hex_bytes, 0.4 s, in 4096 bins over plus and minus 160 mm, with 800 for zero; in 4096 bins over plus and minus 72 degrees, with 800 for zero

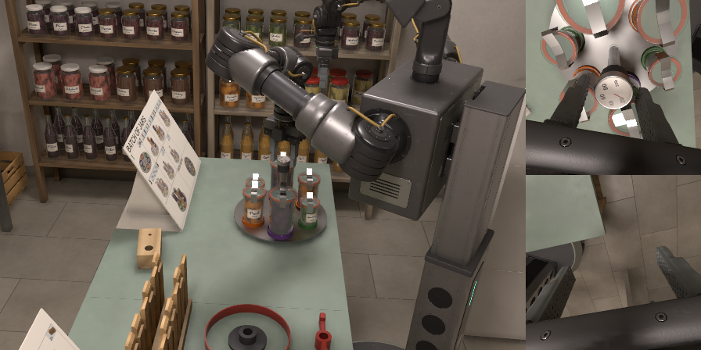R 224 691 1864, 1 100 0, 3 0 100, 92. L 90 790 1471, 0 100 1, 84 0 -53, 52. Base. Camera 993, 2 50 87, 100 -4 0

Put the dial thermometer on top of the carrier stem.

8008008008008008002917B67EF755800800800767800800800
